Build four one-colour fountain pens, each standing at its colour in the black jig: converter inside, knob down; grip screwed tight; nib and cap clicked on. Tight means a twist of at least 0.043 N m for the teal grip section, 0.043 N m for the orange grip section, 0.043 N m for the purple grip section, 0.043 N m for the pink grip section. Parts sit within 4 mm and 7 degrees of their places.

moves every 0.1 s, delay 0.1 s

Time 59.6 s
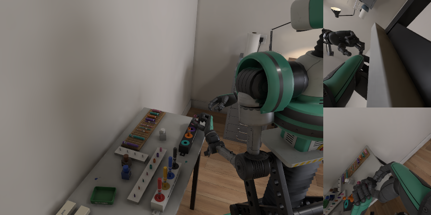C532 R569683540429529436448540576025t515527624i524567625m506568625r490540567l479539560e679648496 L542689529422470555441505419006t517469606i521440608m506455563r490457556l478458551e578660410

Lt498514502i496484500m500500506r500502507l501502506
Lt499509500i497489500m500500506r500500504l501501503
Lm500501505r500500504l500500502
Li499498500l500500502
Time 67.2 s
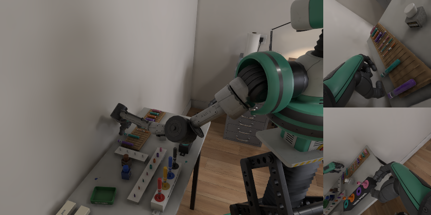C532 R569684540429529436448540576025t515527624i524567625m506568625r490540567l479539560e679648496 L452698508471595512462500408018t517476606i517431608m506456574r490460566l478461559e516636429

Lm500500501r500500501
Lt501498501r500500501l500500501
Lt500496500
Lt500496499i501504499m500500499r500500499l500500499
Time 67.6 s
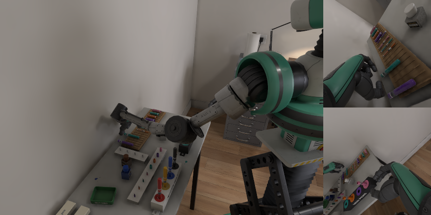C532 R569684540429529436448540576025t515527624i524567625m506568625r490540567l479539560e679648496 L452698508471595512462500408016t517476606i517433608m506457574r490460566l479461559e516636429

Lt500499500i500501500m499500500r499500500l500500501
Lt500499499i500502499m500500499r500500499l501500500
Lt500500501i499498501m500500501r500500501l500500501
L500501500
L500502501
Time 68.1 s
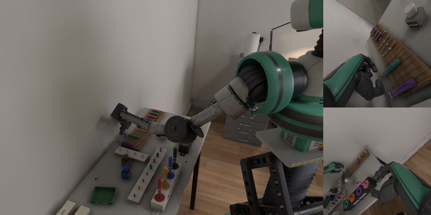C532 R569684540429529436448540576025t515527624i524567625m506568625r490540567l479539560e679648496 L452698508471595512462500408012t517472606i518435607m506457574r490460566l479461560e516636429

L500507504
L500513506501501500500r500500499
L500517507
L501518506500501500500
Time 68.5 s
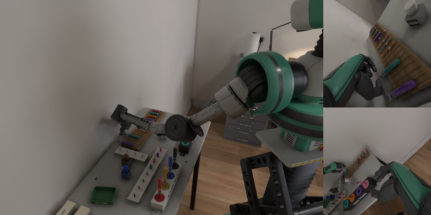C532 R569683540429529436448540576025t515527624i524567625m506568625r490540567l479539560e679648496 L452701509471595512461500408013t517473607i517434608m506457575r490460567l478461560e517636432

L500516504
L500514501
L500512500
L500510500
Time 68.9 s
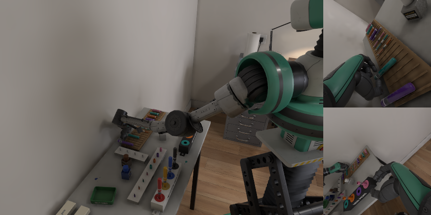C532 R569684540429529436448540576025t515527624i524567625m506568625r490540567l479539560e679648496 L452708511472595512460500408013t517473607i517434608m506457575r490460566l478461560e517635438

L500508500
L500505499
L500505499
L500505499t501500500
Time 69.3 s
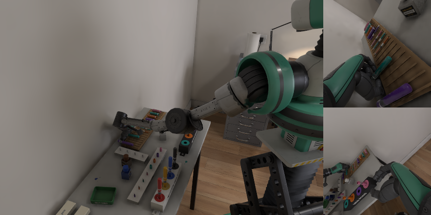C532 R569683540429529436448540576025t515527624i524567625m506568625r490540567l479539560e679648496 L452710511471595513460501408012t517473606i517434607m506457575r490460566l478461560e517635441

Li500499501
hold
hold
L500503499
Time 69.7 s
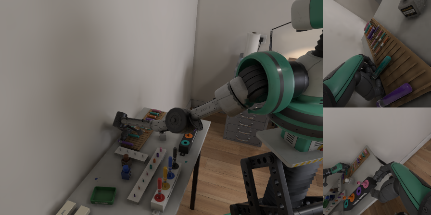C532 R569683540429529436448540576025t515527624i524567625m506568625r490540567l479539560e679648496 L452710511471595513460501408012t517472606i518434607m506457575r490460566l478461560e517634441

L500500499
L501497499i499499502
L501494499
L500494499
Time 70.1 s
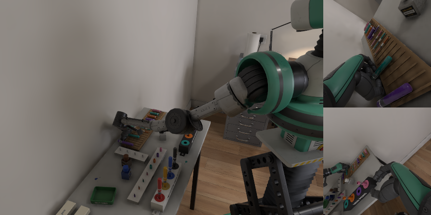C532 R569684540429529436448540576025t515527624i524567625m506568625r490540567l479539560e679648496 L452710511472595512460500408012t518472606i517434608m506457575r490460566l478461560e517635440

L500495499i500500499
Li500501499
hold
hold
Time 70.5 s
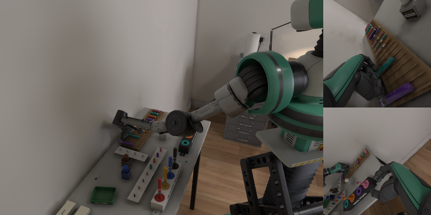C532 R569683540429529436448540576025t515527624i524567625m506568625r490540567l479539560e679648496 L452708511471595512460500408013t518473606i517433608m506457575r490460566l478461560e517636438

Lt500495500i501505500
hold
Li501505500
Li501505500
Lt500499500i500505500
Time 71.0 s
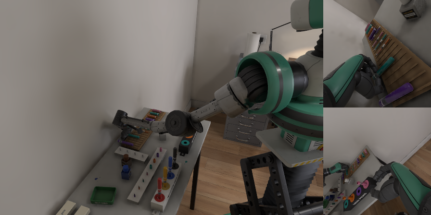C532 R569684540429529436448540576025t515527624i524567625m506568625r490540567l479539560e679648496 L452708511471595512460500408006t518468607i518438608m506457575r490460566l478461560e517636438

Lt500498500i500505500
Lt500500499i500501499
Lt500497498i501504497m500500499r500500499l500500499
Lt501493496i502508495m500500497r500500497l501500497
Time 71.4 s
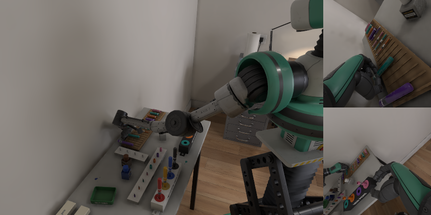C532 R569684540429529436448540576025t515527624i524567625m506568625r490540567l479539560e679648496 L452708511471595512460500408003t518468607i518442609m506457575r490460566l478461560e517636438

Lt501490495i502510494
Li501509495m500500497r500500497l501499497
Lt501490496i501510495m500500497r500500497l501499497
Lm500500497
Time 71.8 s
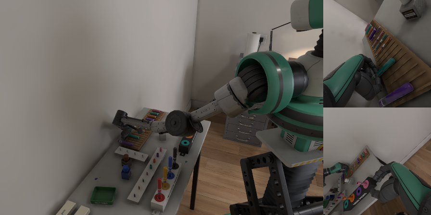C532 R569684540429529436448540576025t515527624i524567625m506568625r490540567l479539560e679648496 L452708511471595512460500408001t518466605i519443607m506457571r490460563l479461557e517636438

Lm500500497r500500497l500500498
Lm500500497l500500498
Lm500500497r500499497l500500498
hold
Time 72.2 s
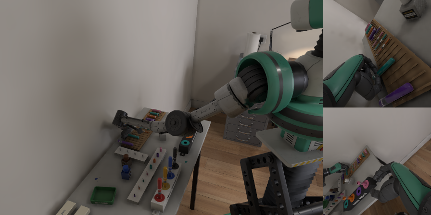C532 R569684540429529436448540576025t515527624i524567625m506568625r490540567l479539560e679648496 L452708511472595512460500408001t518466606i518443608m506456567r490460559l479460553e517636438

L500498500m500500497r500499498l500499498
L500495500
L500489499
L504482499501500501500m500499499r499499499l500499499
L510475499502501504500
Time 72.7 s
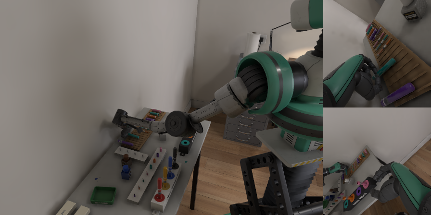C532 R569684540429529436448540576025t515527624i524567625m506568625r490540567l479539560e679648496 L452706511471595512460500408001t518466606i518443608m506456564r490459557l478459552e517636436

L520472498505501509500
L530473496507502513500m500499499r500498499
L539475493509502516500
L546474491511503520500
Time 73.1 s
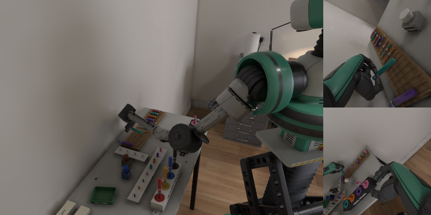C532 R569684540429529436448540576025t515527624i524567625m506568625r490540567l479539560e679648496 L461694509459589520459501409002t518466606i518443608m506455563r490457556l478458551e524642413

L552473489512503523500
L555474487513503524500
L555475485514503524500
L554478484513503525500
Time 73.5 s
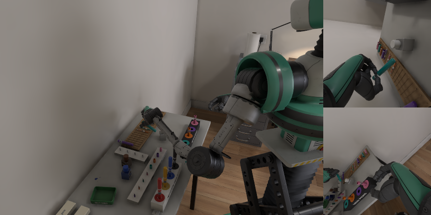C532 R569684540429529436448540576025t515527624i524567625m506568625r490540567l479539560e679648496 L478684505438570535455504411002t518466606i518443608m506455562r490457555l478458551e537646396

L552481484513503525500
L550485484513503525500
L548488484513503525500
L546492484513503525500
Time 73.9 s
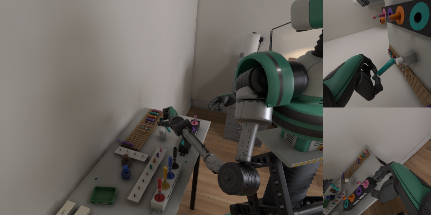C532 R569683540429529436448540576025t515527624i524567625m506568625r490540567l479539560e679648496 L499674499421537549449505414002t518466606i518443608m506455562r490457555l478458551e558644379

L543496484514503525500
L539501484514503525500e502486487
L535504485513502525500e498493494
L529507487511502522500e498501501
